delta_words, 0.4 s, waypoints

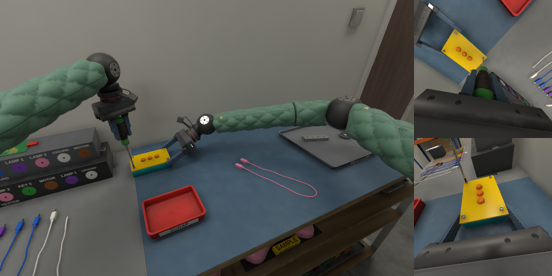R -184 454 645, -81 47 -35, -39 0 92, 100. L -294 304 560, 0 100 1, -62 1 -78, 29. Base. Camera 487, -2 51 86, 100 4 0

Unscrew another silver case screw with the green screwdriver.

R down 1 tipaway 0 close 12 L left 1 down 1 near 4 ccw 52 close 19 B500500500
